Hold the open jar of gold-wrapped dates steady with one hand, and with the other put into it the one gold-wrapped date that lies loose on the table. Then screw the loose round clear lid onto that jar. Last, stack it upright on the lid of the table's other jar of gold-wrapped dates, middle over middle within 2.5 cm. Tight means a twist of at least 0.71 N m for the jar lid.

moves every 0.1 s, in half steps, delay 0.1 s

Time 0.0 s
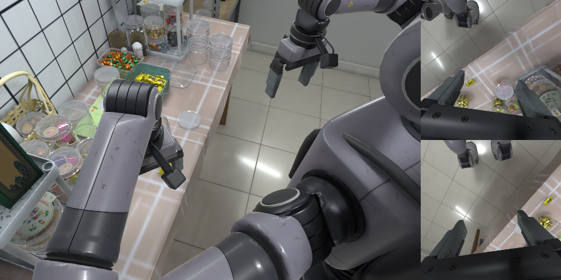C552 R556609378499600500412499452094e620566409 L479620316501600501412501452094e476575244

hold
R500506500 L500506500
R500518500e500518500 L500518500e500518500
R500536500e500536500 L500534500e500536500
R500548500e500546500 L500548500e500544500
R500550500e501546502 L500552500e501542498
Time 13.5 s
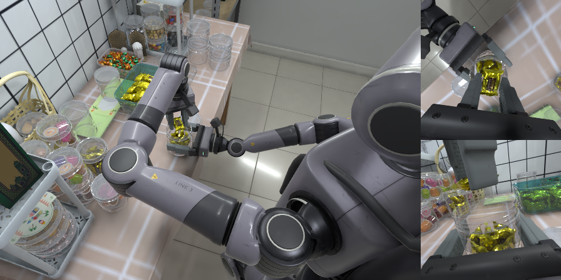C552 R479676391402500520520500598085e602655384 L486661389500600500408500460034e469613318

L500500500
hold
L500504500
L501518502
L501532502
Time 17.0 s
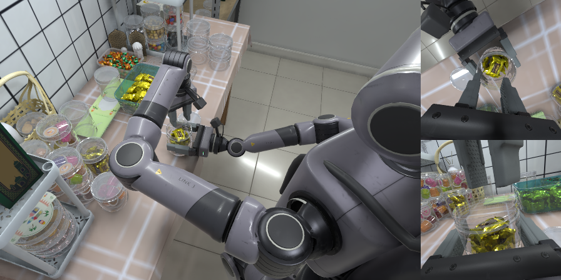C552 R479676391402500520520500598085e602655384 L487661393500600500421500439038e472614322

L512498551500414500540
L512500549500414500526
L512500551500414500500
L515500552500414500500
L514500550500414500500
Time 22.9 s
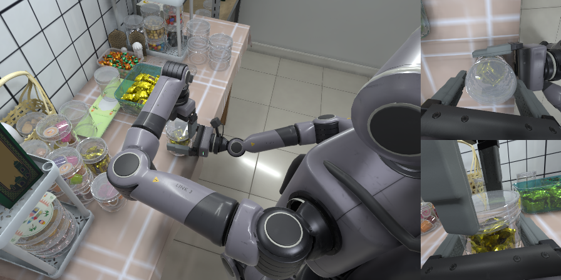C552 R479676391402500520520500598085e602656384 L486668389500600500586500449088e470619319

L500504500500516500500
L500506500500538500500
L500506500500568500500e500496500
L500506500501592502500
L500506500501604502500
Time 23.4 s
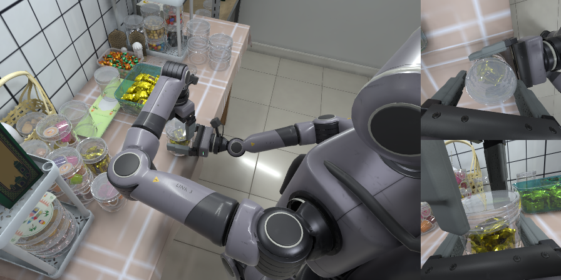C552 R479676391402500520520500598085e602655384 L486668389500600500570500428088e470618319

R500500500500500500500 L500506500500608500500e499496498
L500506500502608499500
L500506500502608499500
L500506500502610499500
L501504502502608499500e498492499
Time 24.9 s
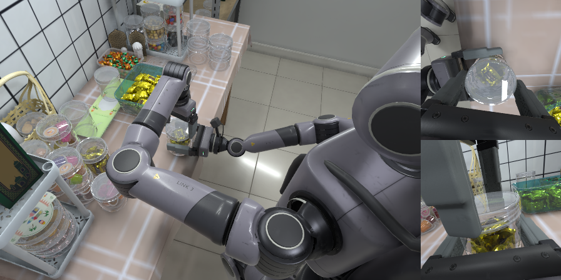C552 R479676391402501520520500598085e602655384 L486668389499600500418499557088e470616319

L502502499499606498500
L502502499499604498500
L502502499499608498500
L502502499499604498500
L502500499498586499500e501492502
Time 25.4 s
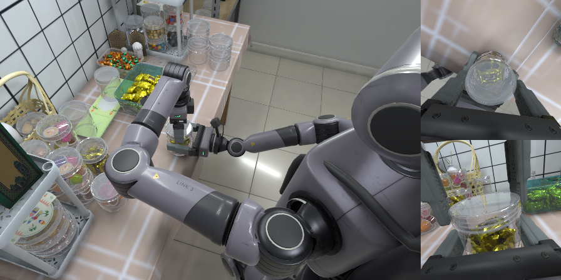C552 R479676391402501520520500598085e602656384 L486669389499600501502499600088e470615319

L502500499498562499500
L502500499498538499500
L501500498498520499500
hold
hold
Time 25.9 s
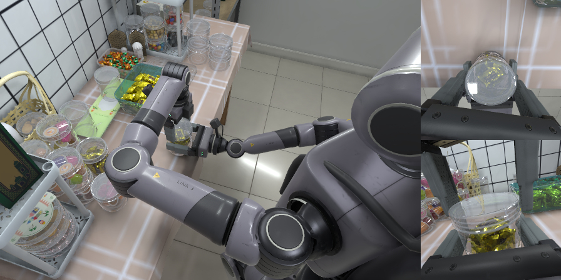C552 R479676392403500524524500597085e602656383 L485669390499600501545499589088e470614319

R501500496500492500510
hold
L503500497
hold
R503496497 L500496500
R519496493 L494476502
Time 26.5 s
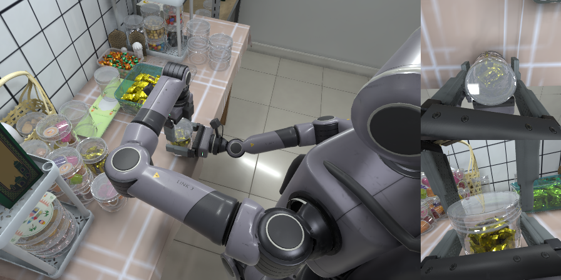C552 R479676391402501522522500598094e602656384 L486669389500600500549500587088e470614319

R537496492 L486448502
R555496489 L475428499
R563496487 L459420493500498500500
R567494486 L437424484500494500500
R565494486 L422436474500492500500
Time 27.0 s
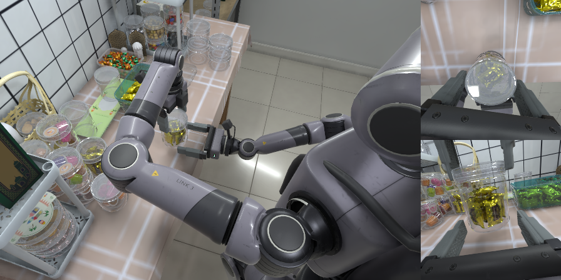C552 R490675389402501520520500598094e613659390 L480655389500600500548500588088e470609318

R554496487 L412446468500492500500
R539498491 L410450467500492500500e491474469
R520498497 L412460466500492500500e493476475
L409468465501492502500e494482479
L412478466501492502500
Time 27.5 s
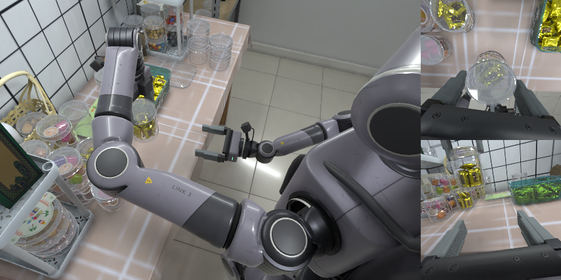C552 R503674386402500520520500598094e624661395 L457640381501600500541500591088e467602311

L413484464500492500500
L416492465500492500500
L420498466500492500500
L432502473501494502500
L448502479501496502500
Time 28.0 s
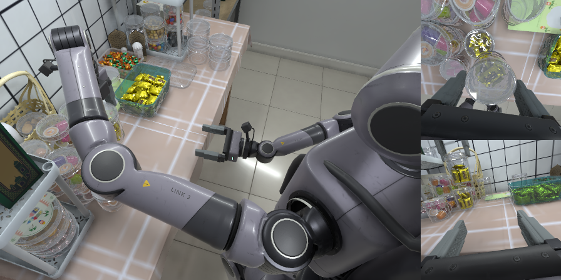C552 R502674386402500520520500598094e624661395 L434637371501600500535500594088e467600310

L472500489
hold
hold
hold
hold
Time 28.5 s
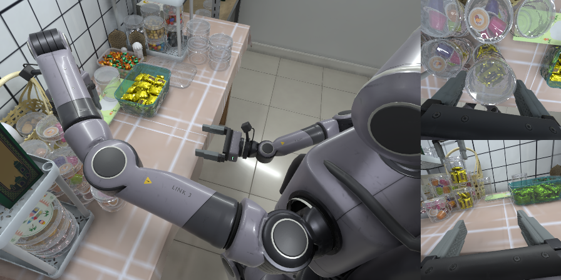C552 R502674386402500520520500598094e624661395 L427637368500600500533500594088e467600311

L495508495
L489516491
L487520491
L493518496
L498516499
L500512500
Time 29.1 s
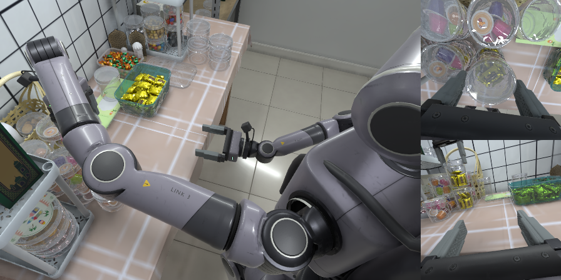C552 R502674386402500520520500598094e624661395 L425641367500600500533500594088e466602310

L500508500
hold
hold
L500502500499500498510
hold
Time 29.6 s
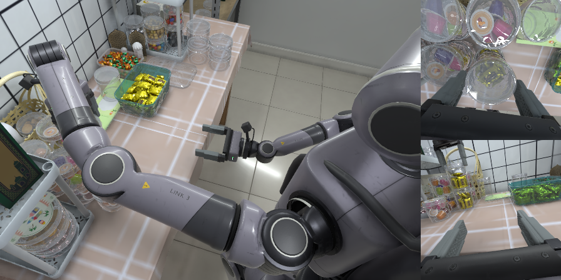C552 R503674386402500520520500598094e624661395 L425642367500600500533500594088e466602309

hold
L500502500500500500500
hold
L500502500
L500486500
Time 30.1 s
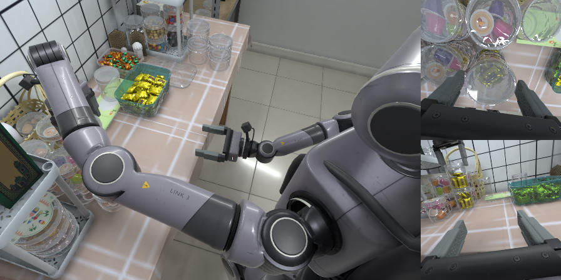C552 R502674386402500520520500598094e624661395 L425643367500600500533500594094e466603309

L500462500
L513444494501500504500
L533438485503500510500e489478447
L550444471504500513500
L565458465507500517500
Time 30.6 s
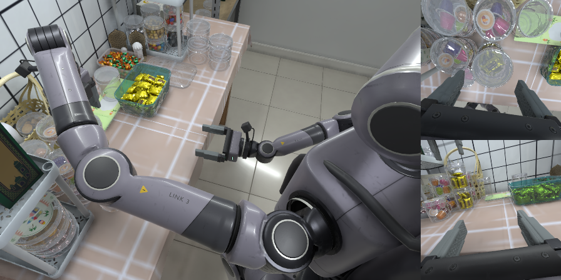C552 R502674386402500520520500598094e624661395 L429631365495600501533500594094e466598306

L571470466507500519500
L562478468504498515500
L547484476503498512500
L525492487502500506500
hold
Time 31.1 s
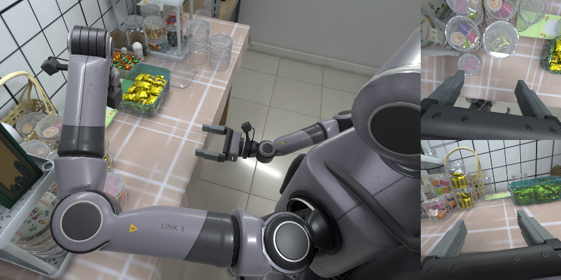C552 R503674386402500520520500598094e624661395 L445624357481598506532500595094e462599288

hold
hold
hold
hold
hold
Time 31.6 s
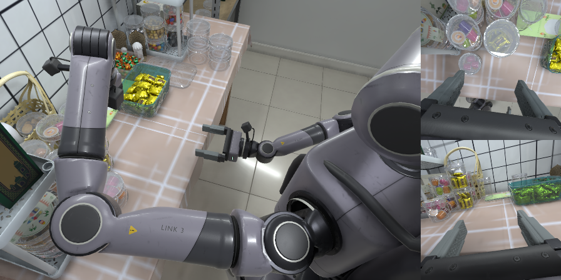C552 R502674386402500520520500598094e624661395 L445624357481598506533500595094e462599288

hold
hold
hold
hold
hold
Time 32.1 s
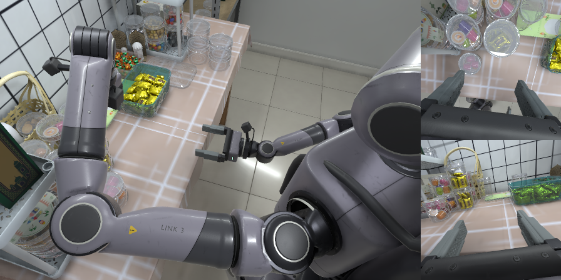C552 R502674386402500520520500598094e624661395 L445624357481598506533500595094e462599288

done
